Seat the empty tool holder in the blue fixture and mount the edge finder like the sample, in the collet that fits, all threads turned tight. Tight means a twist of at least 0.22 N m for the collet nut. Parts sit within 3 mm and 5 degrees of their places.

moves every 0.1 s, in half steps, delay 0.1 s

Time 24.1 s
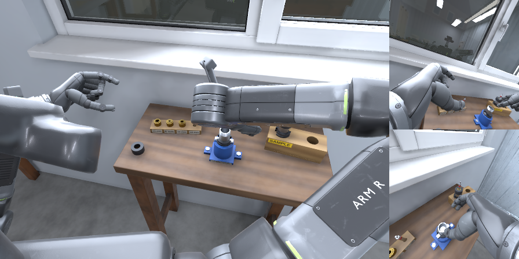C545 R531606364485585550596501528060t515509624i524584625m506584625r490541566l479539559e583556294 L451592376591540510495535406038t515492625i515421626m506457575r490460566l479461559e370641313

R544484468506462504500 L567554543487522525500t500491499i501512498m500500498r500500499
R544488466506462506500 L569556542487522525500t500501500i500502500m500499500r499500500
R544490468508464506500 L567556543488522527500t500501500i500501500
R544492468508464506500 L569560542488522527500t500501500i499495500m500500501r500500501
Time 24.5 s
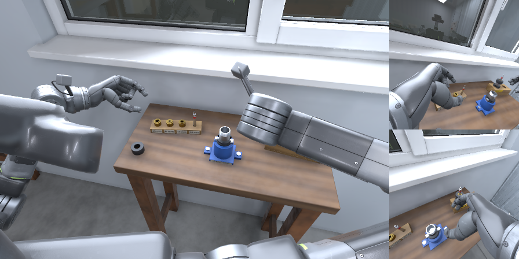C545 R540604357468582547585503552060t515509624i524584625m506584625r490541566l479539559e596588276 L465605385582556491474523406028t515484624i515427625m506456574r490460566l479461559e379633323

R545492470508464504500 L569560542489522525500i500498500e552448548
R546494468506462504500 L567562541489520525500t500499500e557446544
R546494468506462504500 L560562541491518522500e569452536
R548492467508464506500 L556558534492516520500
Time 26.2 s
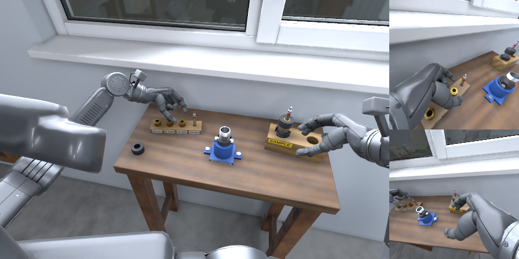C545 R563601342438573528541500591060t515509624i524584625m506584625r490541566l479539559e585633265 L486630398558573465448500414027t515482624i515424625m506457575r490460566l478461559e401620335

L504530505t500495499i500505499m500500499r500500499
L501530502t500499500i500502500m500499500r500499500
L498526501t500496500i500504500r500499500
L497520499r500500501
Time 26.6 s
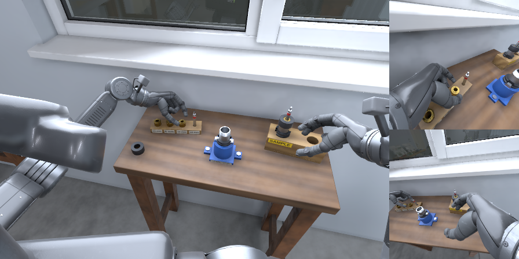C545 R564601342438573528541500591060t515509624i524584625m506584625r490541566l479539559e585633265 L487636400558573465448500414022t515479624i515428625m506456574r490460566l478461559e403622334

L499510496t500496500i500504500
Lt499496500i499504500
Lt499496500i499504500m500501500
L497498499t500496500i500504500r500500499
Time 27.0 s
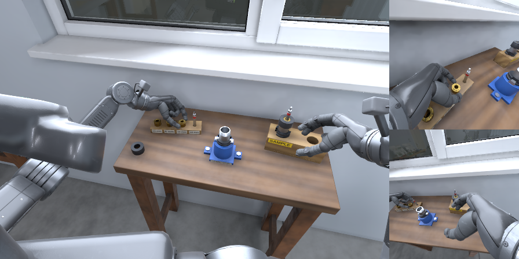C545 R563601342438573528541500591060t515509624i524584625m506584625r490541566l479539559e585633265 L487638399558573465448500414015t515474624i515432625m506456574r490460567l478461559e403623333

Lt500496500i500505500
Lt500496500i501500500
Lt500498499i500503499
Lt501494498i501507498m500500498r500500499l500499499
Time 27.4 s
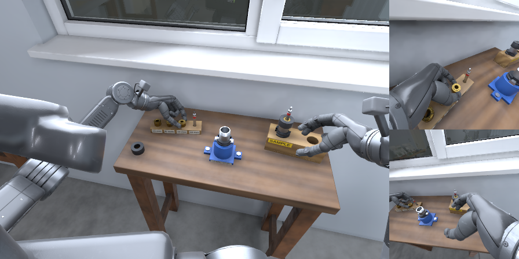C545 R563601342438573528541500591060t515509624i524584625m506584625r490541566l479539559e585633265 L487638399558573465448500414011t515471624i515434625m506457574r490460566l479461559e403623333

Lt501491497i501511497m500500497r500500497l501500497
Lt501490497i502511497m500500497l501499497
Lm500500497r500500497
L497494497m500500497r500500497l501499498
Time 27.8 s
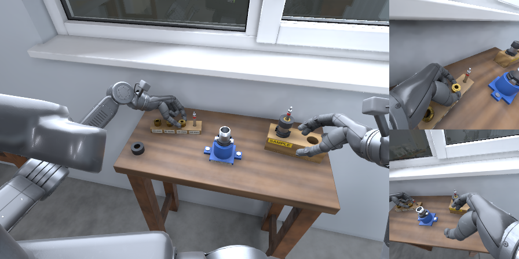C545 R563601342438573528541500591060t515509624i524584625m506584625r490541566l479539559e585633265 L487639399558573465448500414010t515470624i516435625m506457571r490460563l479460556e403623333

Li501511497m500500497r500500497l500500498
L497494497t501491498m500500497r500500497l500500498
hold
Lt502491498m500500497r500499497l500499498
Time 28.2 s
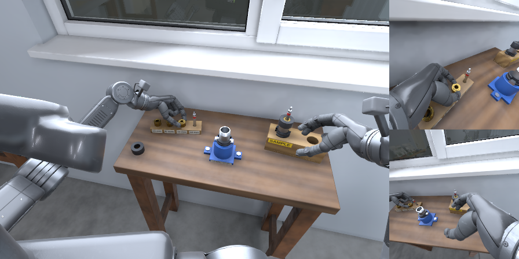C545 R563601342438573528541500591060t515509624i524584625m506584625r490541566l479539559e585633265 L487638399558573465448500414010t514470624i515435625m506457567r490460560l479460554e402623333

hold
L497486499m500500497l500499498
L499466496500498500500m500499498r499499498
L507442489502494499500
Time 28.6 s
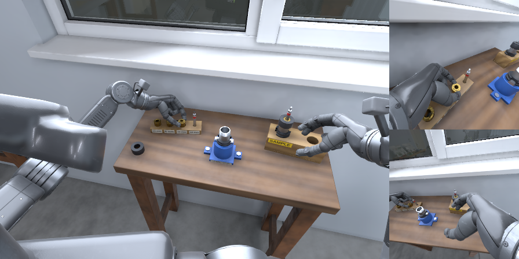C545 R563601342438573528541500591060t515509624i524584625m506584625r490541566l479539559e585633265 L487635399559573465449500414010t515471624i515436625m507456564r490459557l478459552e402622334

L518428477500488500500
L534422463500484500500m500499499r500498499l500499499
L549428452500480500500
L559438442500480500500e512484504
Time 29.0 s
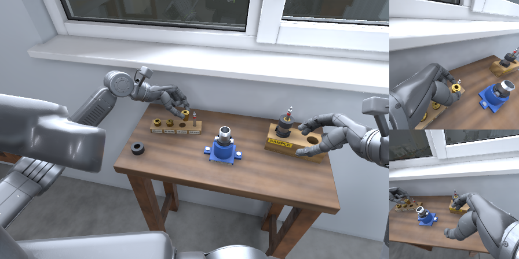C545 R563601342438573528541500591060t515509624i524584625m506584625r490541566l479539559e585633265 L494621393562573472459500409011t515471624i515436625m507455563r490457556l478458551e402619335

L564444438499478498500e511472509
L566450433499476498500e513460513
L566456433500476500500e516446516
L564464434500480500500e522436516
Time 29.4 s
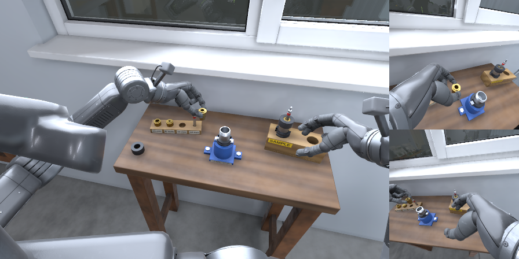C545 R563601342438573528541500591060t515509624i524584625m506584625r490541566l479539559e585633265 L508611381566573483474500403011t515471624i515436625m507455563r490457556l478458550e404611337

L563474437499482498500e529434511
L552488447499486498500e528444508
L536504463500490500500e520458504
L518512479498494501500e511474502
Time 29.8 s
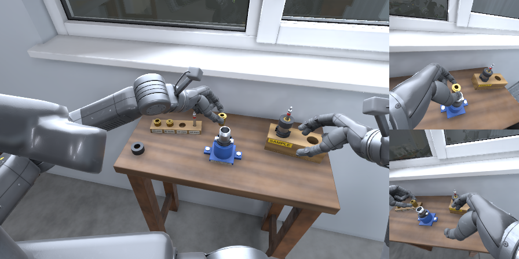C545 R564601342438573528541500591060t515509624i524584625m506584625r490541566l479539559e585633265 L520609371567573490484501401011t515471624i515436625m507455563r490457556l478458550e409600339

hold
hold
hold
hold
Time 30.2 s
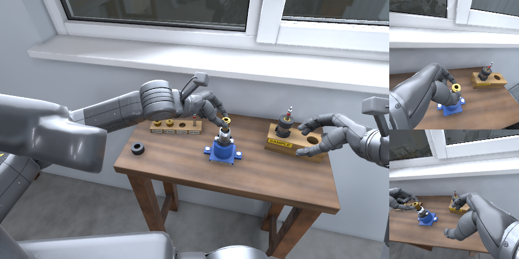C545 R563601342438573528541500591060t515509624i524584625m506584625r490541566l479539559e585633265 L521610370567573490485500401011t515471624i515436625m507455563r490457556l478458550e409599339

L497502499e500496500
L498510501502500499500e498492501
L498520501e494488502
L497528499e494486502
L497528497e494488502
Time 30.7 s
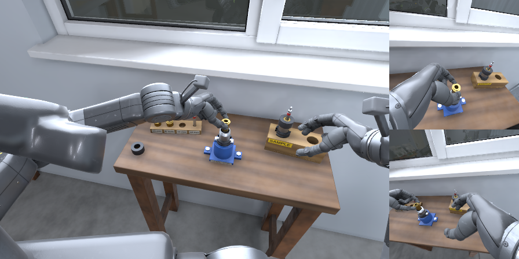C545 R563601342438573528541500591060t515509624i524584625m506584625r490541566l479539559e585633265 L521614370568573490485501401011t515471624i515436625m507455563r490457556l478458550e407597340

L499520496e498490501
L499510496
hold
hold
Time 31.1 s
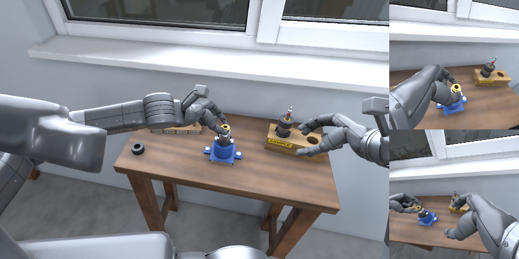C545 R563601342438573528541500591060t515509624i524584625m506584625r490541566l479539559e585633265 L521618370568573490485501401011t515471624i515436625m507455563r490457556l478458550e406595340

L497498499
hold
L496498499
hold
L497498499
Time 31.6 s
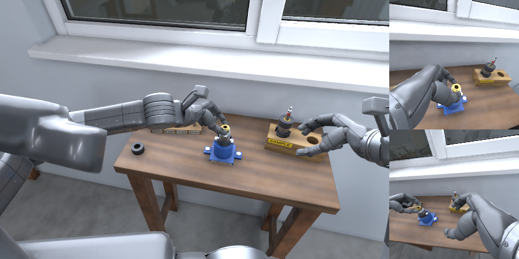C545 R563601342438573528541500591060t515509624i524584625m506584625r490541566l479539559e585633265 L521618370568573490485500401011t515471624i515436625m507455563r490457556l478458550e406596340

hold
hold
L497496499t501495499i501505499e503490501
L497494499t500499500i500499500e503482501
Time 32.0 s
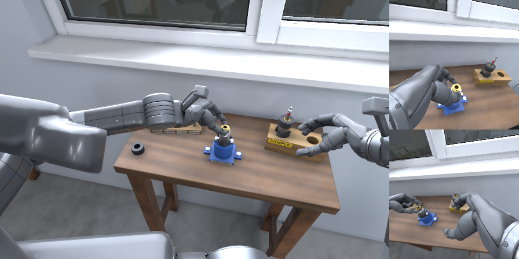C545 R563601342438573528541500591060t515509624i524584625m506584625r490541566l479539559e585633265 L521618370568573490485500401011t515471624i515436625m507455563r490457556l478458550e406595340

Lt500501500
L497494499t500502500i500499500
Lt500502500i500498500
Lt500503500i500497500
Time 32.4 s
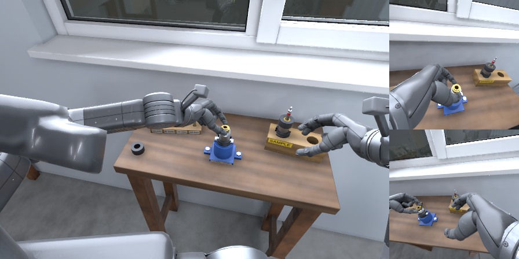C545 R563601342438573528541500591060t515509624i524584625m506584625r490541566l479539559e585633265 L521617370568573490485500401014t515473624i515434625m507455563r490457556l478458550e406594340

Lt500506500i500494500m500501504r500502504l500502503
Li500495500m500502507l500501503
Li500496500m500502507r500502507l501502505
R498496501t500504500i500498500m500498500 L497496497m500500506r500500504l501501503
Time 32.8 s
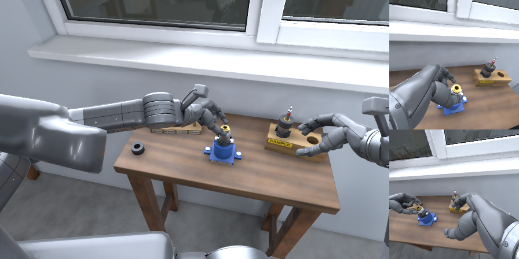C545 R563601342438573528541500591060t515509624i524584625m506584625r490541566l479539559e585633265 L521617370568573490485500401022t515479624i515428625m507457569r490459560l478459554e406594340

R489496516t500509500i500492500m500492500 L495478497t500506500i500494500m500500505r500500504l501502503e500474500
R477496537t500513500i500488500m500488500 L487458498500502500500t500512500i500489500r500500502l501501503e487448500
R463496559t500507500i500492500m500492500 L459448497500506500500i500490500m500500502r500500502e462448500
R452496575t500506500i500498500m500498500r500500499 L429450496500510500500r500500502l500500502e432466498
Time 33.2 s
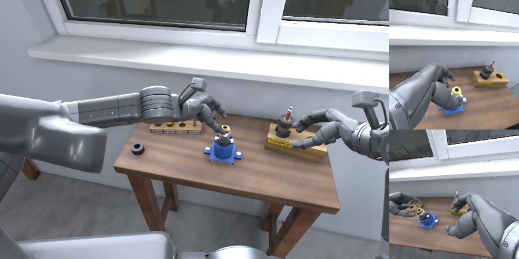C545 R560601349438573528541500591039t515520624i524574625m506574625r490541566l479539559e587629267 L517611370567573489483500401036t515489624i515418625m507457574r490459564l479461558e402586340

R440496586501498496500t500499500i500499500m500499500 L404458498500512500500t500502500
R434496587501496491500t500503500i500496500m500497500 L396468497500514500500r500501501l500500501
R429500583500490481500t500505499m500496499 L391480495500514500500
R425502578500486475500t500501500i500499500m500499500 L392484494500516500500
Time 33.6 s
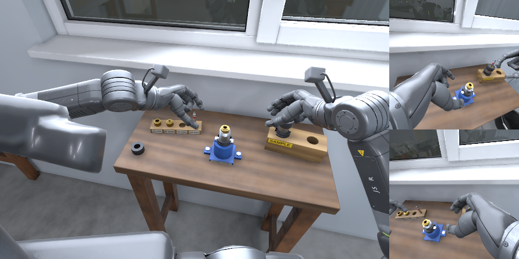C545 R546601367442578525537498593033t515523624i524571625m506571625r490541566l479539559e594609273 L497604369566573483475501403040t515491624i515416625m507457574r490460566l479461559e382585337

R430502568499484471500t500503500i500498500m500498500 L395488495498516501500
R432504561499484471500t500498501i500499500m500501501e486288539 L398490496498516501500
R430506555498484469500t500503500i500497500m500498500e459320560 L398490496500516500500
R423512553498482469500t500499500i500501500m500500501e440352579 L393492496500518500500
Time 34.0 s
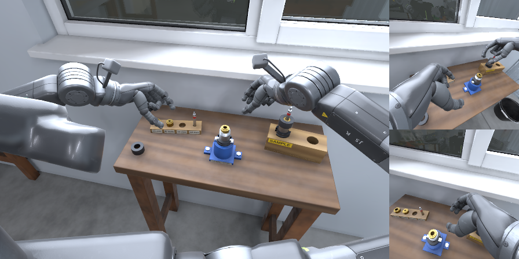C545 R533603379457589517525493597031t515524624i524569625m506571625r490541566l479539559e592568282 L475603368564573476464500407040t515491624i515416625m507457574r490460566l479461559e363588330

R418512551497480467500i500501500m500499500e428378586 L389494497500518500500
R417514547498482469500m500501500 L391496495500518500500
R414520546500482468500 L389496495500518500500
R414524539500482468500e414448588 L391496497500516500500
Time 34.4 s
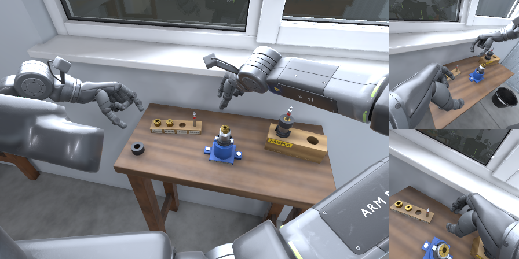C545 R517607390477597511509491599032t515523624i524570625m506571625r490541566l479539559e575547299 L452602367561573468453500412040t515491624i515416625m507457574r490460566l479461559e349593319

R415532535498480469500e425482591 L391498495500516500500
R415540531499482471500e440516592 L389498495500516500500
R436544522499486477500e460532575 L393498496499514503500
R461538511499492485500e479532549 L402498497499512503500
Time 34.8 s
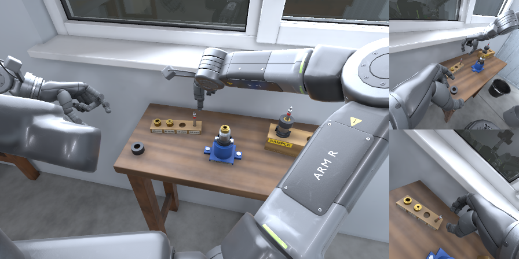C545 R501616396496600508495491600033t515523624i524570625m506571625r490541566l479539559e562547317 L429602366557573462444500417040t515491624i515416625m507457574r490460566l479461559e339596309

R484522503502496493500e492522526 L418498496500510500500
R497508497501498497500e499512511 L441496494500508500500
L467498496
L489498498
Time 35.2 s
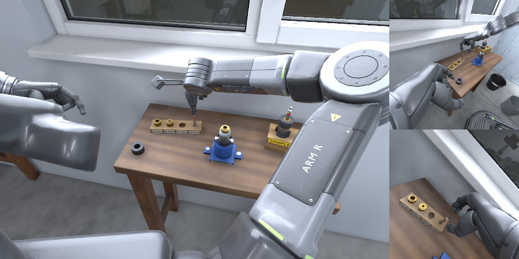C545 R499619396500600509493491599033t515523624i524570625m506571625r490541566l479539559e561550320 L416602365555573459440500420040t515491624i515416625m507457574r490460566l479461559e336596304

hold
hold
hold
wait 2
L503498497
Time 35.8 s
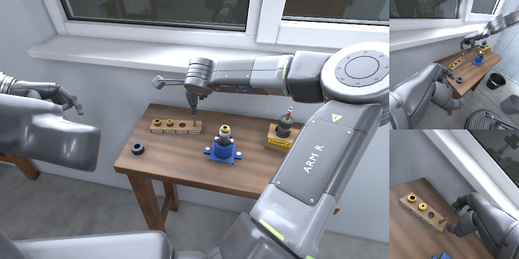C545 R499619396499600509493491599033t515523624i524570625m506571625r490541566l479539559e561550320 L416602365555573459440500420040t515491624i515416625m507457574r490460566l479461559e336596304

R501498497
L504498499
hold
hold
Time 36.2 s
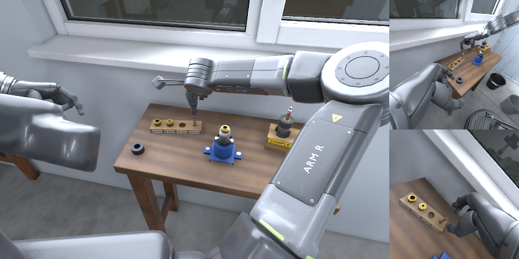C545 R499619396499600509493491599033t515523624i524570625m506571625r490541566l479539559e561550320 L416602365554573459440500420040t515491624i515416625m507457574r490460566l479461559e336596304

hold
R501516504t500504500i500496500m500496500e502520512
R501536510t500505500i500495500m500495500e504534520
R503548509500502500500t500501500i500499500m500499500e501538523
R502546506t500505499i500498499m500498499r500500499l500500499e499526517
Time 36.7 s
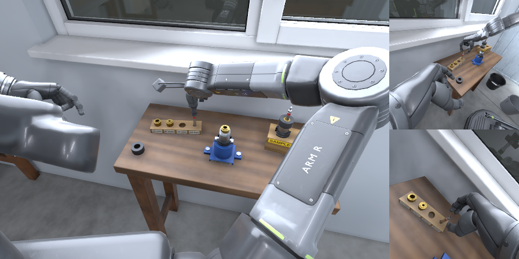C545 R499624398500600508493492599025t515527624i524566625m506567625r490541566l479539559e561555323 L416602365555573459440500420040t515491624i515416625m507457574r490460566l479461559e336597305

R502538499t500501500i500497500m500497500r500500501l500500501e498520513
R499528498t500503500i500496500m500495500l500500501
R499516496t500502500i500496500m500496500r500500501
R499506498t500503500i500495500m500495500
